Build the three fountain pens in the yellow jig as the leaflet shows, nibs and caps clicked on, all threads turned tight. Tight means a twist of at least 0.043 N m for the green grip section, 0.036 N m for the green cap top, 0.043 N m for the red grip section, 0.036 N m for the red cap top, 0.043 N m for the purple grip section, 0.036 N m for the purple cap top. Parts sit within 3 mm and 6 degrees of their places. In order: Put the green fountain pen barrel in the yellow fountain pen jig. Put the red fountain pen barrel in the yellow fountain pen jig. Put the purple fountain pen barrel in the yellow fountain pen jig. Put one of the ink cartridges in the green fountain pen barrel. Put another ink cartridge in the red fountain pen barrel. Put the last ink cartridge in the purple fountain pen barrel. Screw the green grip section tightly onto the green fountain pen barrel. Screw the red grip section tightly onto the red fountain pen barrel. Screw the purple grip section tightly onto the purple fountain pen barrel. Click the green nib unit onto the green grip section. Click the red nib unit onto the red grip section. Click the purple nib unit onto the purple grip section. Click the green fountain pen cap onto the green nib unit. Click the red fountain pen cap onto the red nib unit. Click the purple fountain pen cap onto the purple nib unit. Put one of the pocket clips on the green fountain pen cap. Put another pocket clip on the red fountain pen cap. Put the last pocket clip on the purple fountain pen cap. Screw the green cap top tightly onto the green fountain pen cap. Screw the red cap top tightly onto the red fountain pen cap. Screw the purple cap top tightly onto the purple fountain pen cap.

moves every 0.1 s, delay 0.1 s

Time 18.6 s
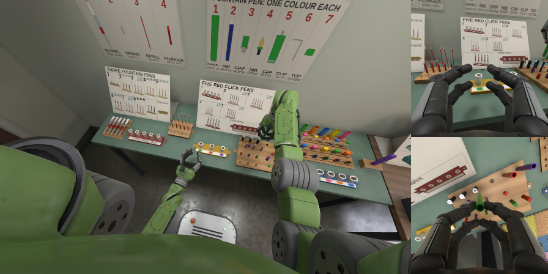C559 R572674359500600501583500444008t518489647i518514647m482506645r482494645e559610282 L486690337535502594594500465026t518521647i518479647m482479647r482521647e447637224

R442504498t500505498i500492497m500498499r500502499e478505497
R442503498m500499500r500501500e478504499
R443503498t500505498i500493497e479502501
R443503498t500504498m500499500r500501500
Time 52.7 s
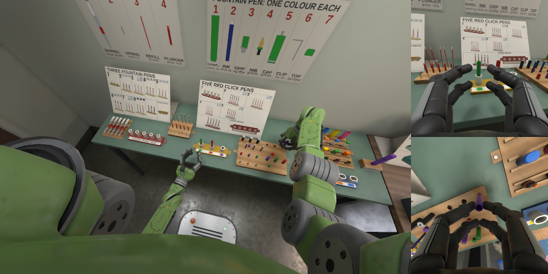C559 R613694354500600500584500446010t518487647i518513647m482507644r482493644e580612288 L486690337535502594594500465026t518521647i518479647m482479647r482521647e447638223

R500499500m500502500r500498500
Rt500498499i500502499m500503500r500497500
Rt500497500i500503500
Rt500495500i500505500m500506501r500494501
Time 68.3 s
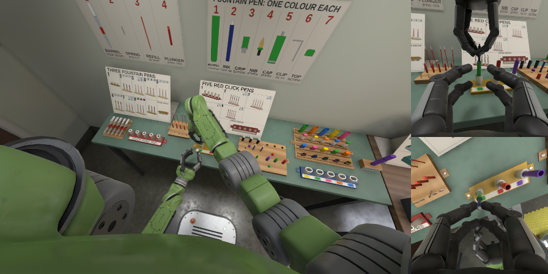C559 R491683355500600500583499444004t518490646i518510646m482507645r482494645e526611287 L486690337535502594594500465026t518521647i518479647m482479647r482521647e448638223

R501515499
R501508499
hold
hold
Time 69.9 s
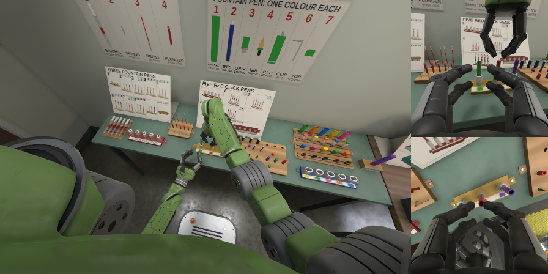C559 R514683354500600501584501446015t518484646i518515646m482514646r482486646e538617281 L486690337535502594594500465026t518521647i518479647m482479647r482521647e447638223

R559504495
R560504495
R559503494m500501500
R559503494e521499492 Le500501500
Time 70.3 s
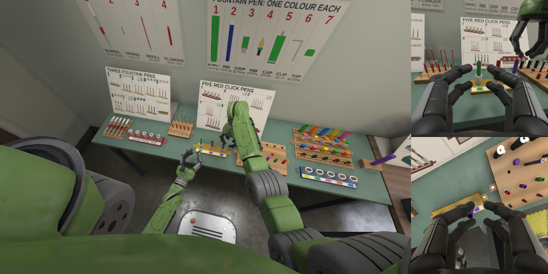C559 R539684353499600500584501445015t518484646i518516646m482515646r482485647e548619276 L486690337535502594594500465026t518521647i518479647m482479647r482521647e447638223

R559504495500501499500
R557506495
R552510496
R537517496
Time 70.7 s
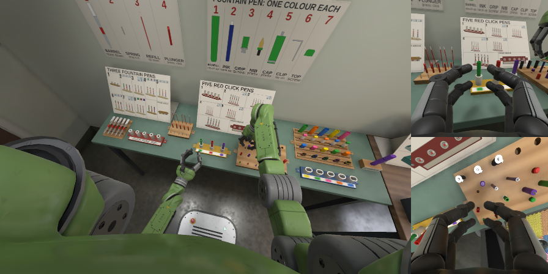C559 R560686352499600500583500444015t518484646i518516646m482516646r482484647e555619275 L486690337535502594594500465026t518521647i518479647m482479647r482521647e447638223

R520522497
R507522498
R502518499
R500510500
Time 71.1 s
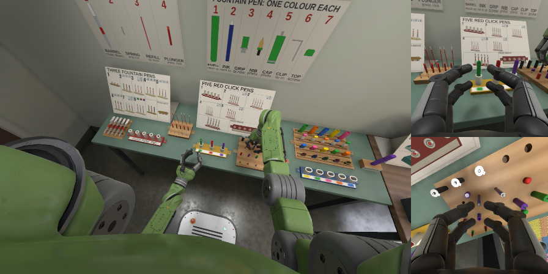C559 R569696351500600499583500444015t518484646i518516646m482516646r482484647e559622276 L486690337535502594594500465026t518521647i518479647m482479647r482521647e447638223

R499504499
hold
hold
hold
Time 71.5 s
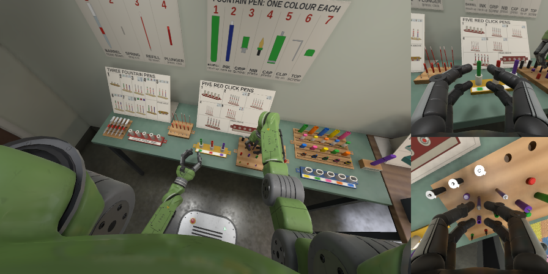C559 R568698351500600500583500444015t518484646i518516646m482516646r482484647e559622276 L486690337535502594594500465026t518521647i518479647m482479647r482521647e447638223

hold
Rt500502500i500498500m500498500r500503500
R500500499t500505500i500495500m500495500r500505500
Rr500505500
R500500499t500504500i500496500m500495500r500504500
Rt500503499i500496498m500496498r500505498
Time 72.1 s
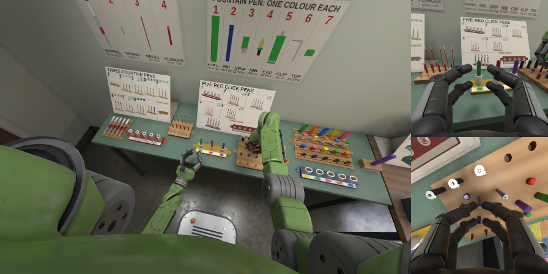C559 R568698351500600500583500444006t518489647i518511647m482511646r482489647e559622276 L486690337535502594594500465026t518521647i518479647m482479647r482521647e447638223

Rt500504498i500493497m500494497r500507497
Ri500495498m500496498r500505498
Ri500495499r500503499
R500498500m500498500
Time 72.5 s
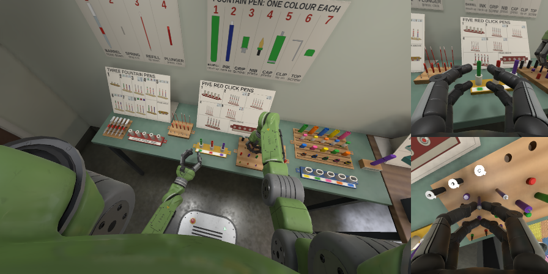C559 R568698351500600500583500444004t518490646i518510646m482508645r482494645e559622276 L486690337535502594594500465026t518521647i518479647m482479647r482521647e447638223

R500496500
R499495499i500495498
R499494499m500497499r500503499
R500494499t500502500i500497499
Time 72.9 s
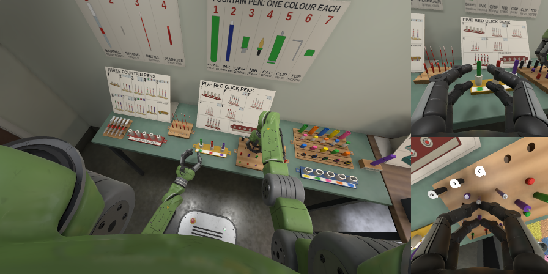C559 R568696351500600500583500444000t518493645i518506645m482507645r482494645e559622276 L486690337535502594594500465026t518521647i518479647m482479647r482521647e447638223

R500495499
R500497499t500498502i500503502m500502502r500497502
Rt500499500i500499500m500498500r500502500
Rt500498501i500503501m500502501r500497501
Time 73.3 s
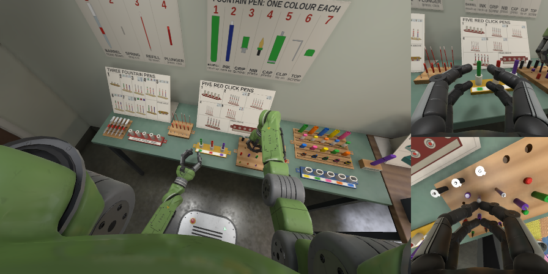C559 R568695351500600500583500444000t518492646i518507646m482508646r482493646e559622276 L486690337535502594594500465026t518521647i518479647m482479647r482521647e447638223

hold
Rt500496501i500505501m500504501r500495501
Rt500493500i500508500m500508500r500492500
Ri500507500
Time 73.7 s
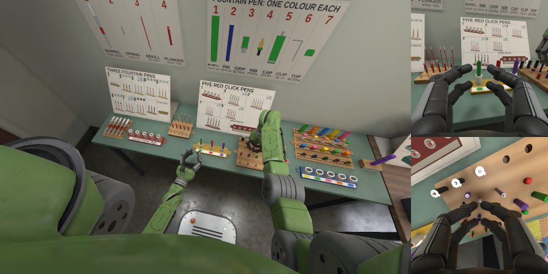C559 R568695351500600500583500444006t518489647i518510646m482511647r482489647e559622276 L486690337535502594594500465026t518521647i518479647m482479647r482521647e447638223

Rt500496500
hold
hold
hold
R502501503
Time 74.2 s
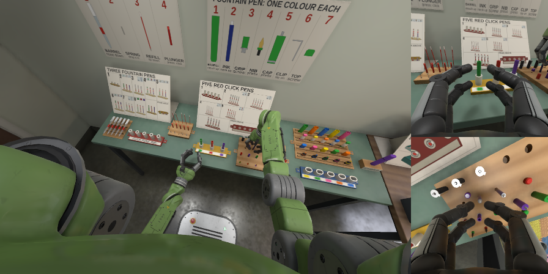C559 R568695351500600500583500444017t518484647i518516646m482517646r482484646e559622276 L486690337535502594594500465026t518521647i518479647m482479647r482521647e447638223

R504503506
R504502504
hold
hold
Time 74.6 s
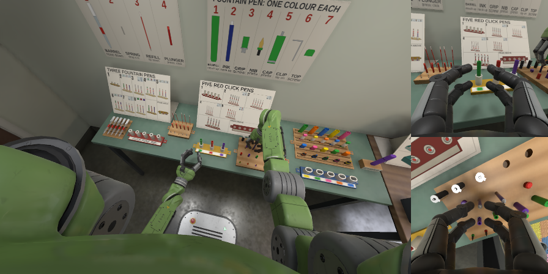C559 R570696353500600499583500444017t518484647i518516646m482517646r482484646e559621278 L486691337535502594594500465026t518521647i518479647m482479647r482521647e447638223

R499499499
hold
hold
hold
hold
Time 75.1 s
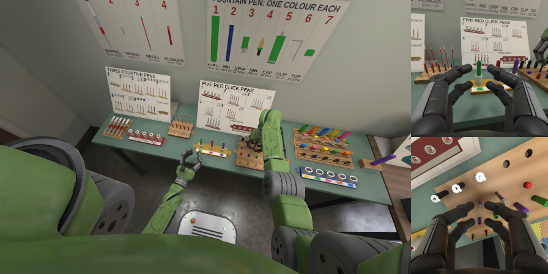C559 R570696353500600500583500444017t518484647i518516646m482517646r482484646e559621278 L486690337535502594594500465026t518521647i518479647m482479647r482521647e447638223

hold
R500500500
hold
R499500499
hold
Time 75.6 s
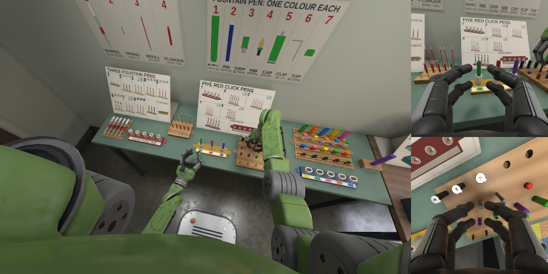C559 R570696353500600500583500444017t518484647i518516646m482517646r482484646e559621278 L486690337535502594594500465026t518521647i518479647m482479647r482521647e447638223

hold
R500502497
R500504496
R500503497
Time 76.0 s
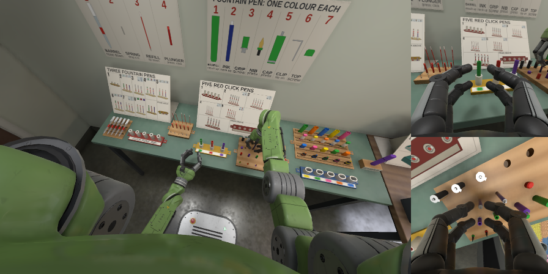C559 R569697353500600500583500444017t518484647i518516646m482517646r482484646e559622277 L486690337535502594594500465026t518521647i518479647m482479647r482521647e447638223

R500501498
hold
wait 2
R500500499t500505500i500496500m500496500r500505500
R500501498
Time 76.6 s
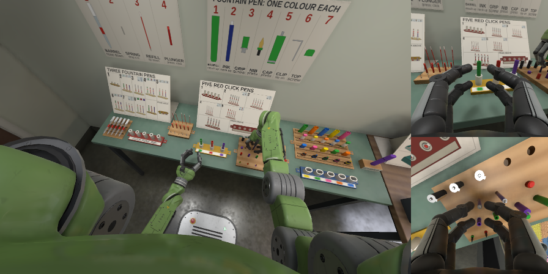C559 R569698352500600500583500444015t518485647i518516646m482516646r482485646e559622277 L486690337535502594594500465026t518521647i518479647m482479647r482521647e447638223

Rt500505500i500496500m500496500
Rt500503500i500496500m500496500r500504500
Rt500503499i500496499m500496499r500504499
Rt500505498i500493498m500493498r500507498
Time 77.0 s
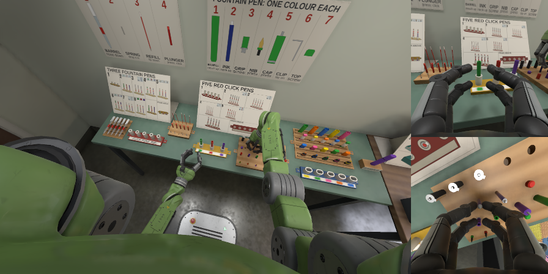C559 R569698352500600500583500444006t518490647i518512647m482512646r482489646e559622277 L486690337535502594594500465026t518521647i518479647m482479647r482521647e447638223

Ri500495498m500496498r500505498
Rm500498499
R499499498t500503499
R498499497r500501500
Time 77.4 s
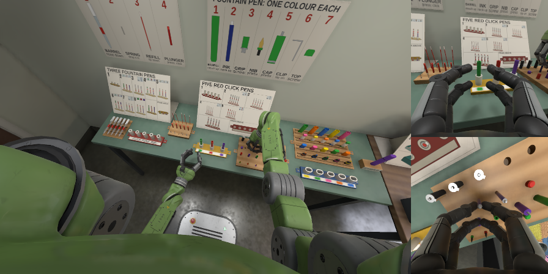C559 R569698352500600500583500444004t518491646i518510646m482508645r482494645e559622277 L486690337535502594594500465026t518521647i518479647m482479647r482521647e447638223

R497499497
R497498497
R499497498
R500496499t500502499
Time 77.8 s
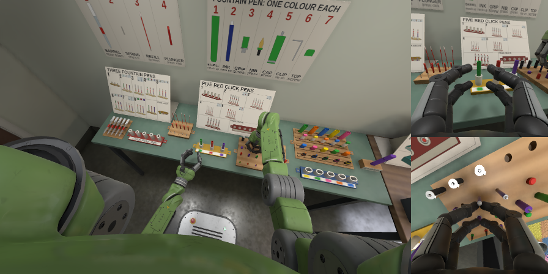C559 R568698351500600500583500444000t518493646i518508645m482508645r482494645e559623276 L486690337535502594594500465026t518521647i518479647m482479647r482521647e447638223

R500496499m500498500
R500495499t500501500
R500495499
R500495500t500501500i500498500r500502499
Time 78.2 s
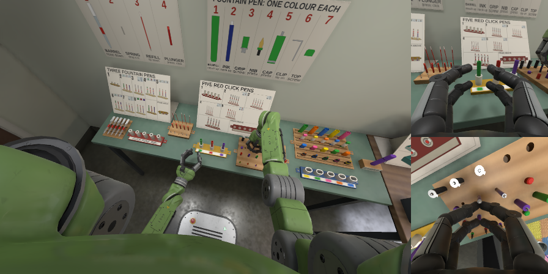C559 R568696351500600500583500444000t518494645i518508645m482508645r482493645e559622275 L486690337535502594594500465026t518521647i518479647m482479647r482521647e447638223

hold
R500498499
Ri500499500m500499500r500501500
Rt500500501i500501500m500501500r500500501
Rt500498500r500499500
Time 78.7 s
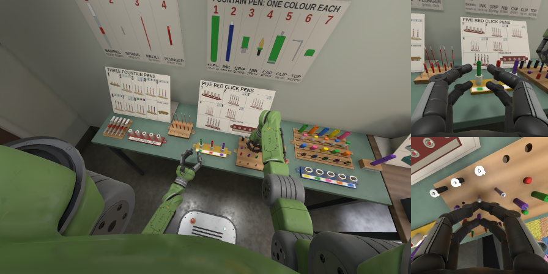C559 R568695351500600500583500444000t518494645i518507646m482508646r482493646e559622275 L486690337535502594594500465026t518521647i518479647m482479647r482521647e447638223

Rt500496500i500502500m500502500r500498500
Rt500493501i500506501m500505501r500494501
Rt500492501i500508501m500507501r500491501
Rm500506501
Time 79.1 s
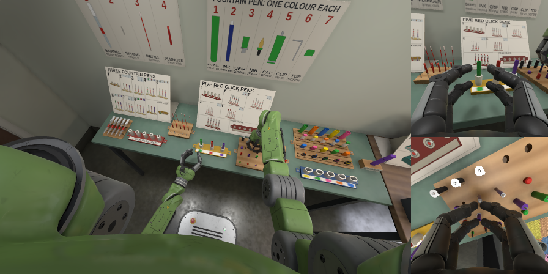C559 R568695351500600500583500444007t518488646i518511646m482511646r482490646e559622275 L486690337535502594594500465026t518521647i518479647m482479647r482521647e447638223

Rt500497500
Rm500502500
hold
R500499500
R502500502
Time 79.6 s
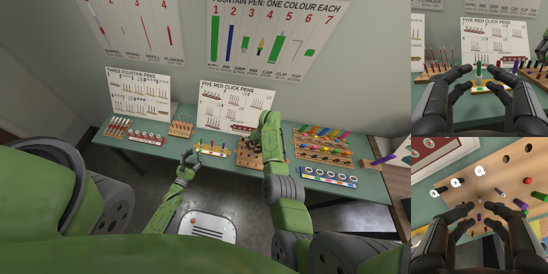C559 R568695351500600500583500444016t518484647i518516647m482516647r482484647e559622275 L486690337535502594594500465026t518521647i518479647m482479647r482521647e447638223

R503501503
R503503503
R502504501
R501503500
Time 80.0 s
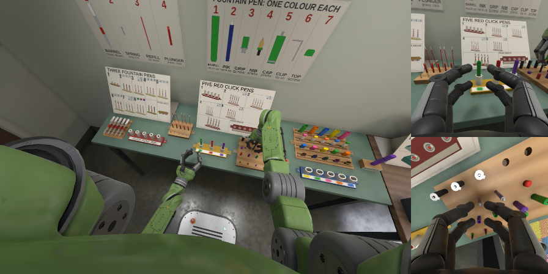C559 R570696353500600500583500444016t518484647i518516647m482516647r482484647e559622277 L486690337535502594594500465026t518521647i518479647m482479647r482521647e447638223

hold
hold
hold
R500500499t500505500i500495500m500495500r500505500
R500501499
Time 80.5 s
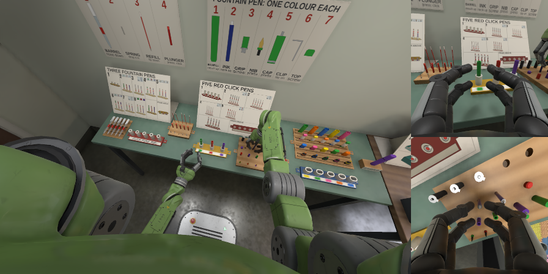C559 R570697353500600500583500444014t518485647i518515647m482516647r482485647e559622277 L486690337535502594594500465026t518521647i518479647m482479647r482521647e447638223

Rt500505500i500495500m500495500r500505500
Rt500502499i500497499m500497499r500504499
Rt500505498i500493497m500493497r500507497
Ri500493497r500507497
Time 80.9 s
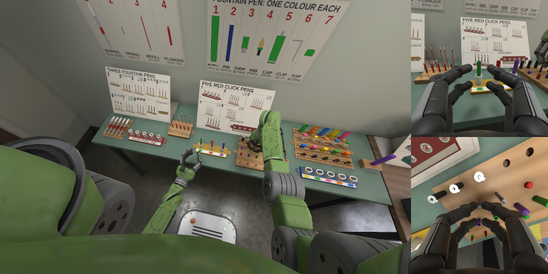C559 R570697353500600500583500444005t518490646i518511646m482509646r482491646e559622277 L486690337535502594594500465026t518521647i518479647m482479647r482521647e447638223

hold
hold
R499499498
R498499497
R497499497
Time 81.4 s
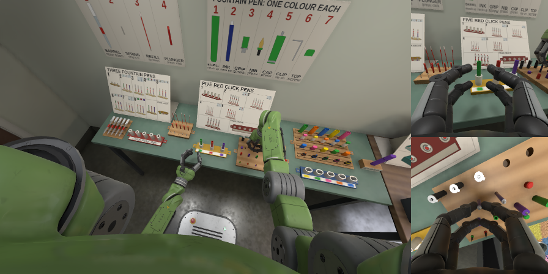C559 R570697352500600500583500444004t518490646i518510646m482507645r482494645e559622277 L486690337535502594594500465026t518521647i518479647m482479647r482521647e447638223

R497499497
R498498497
R499497498
R500495500
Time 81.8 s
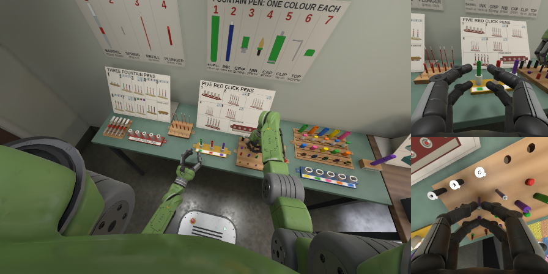C559 R569697351500600500583500444004t518490646i518510646m482507645r482494645e559622276 L486690337535502594594500465026t518521647i518479647m482479647r482521647e447638223

R500495500
R500495499
R500495498
R500496499
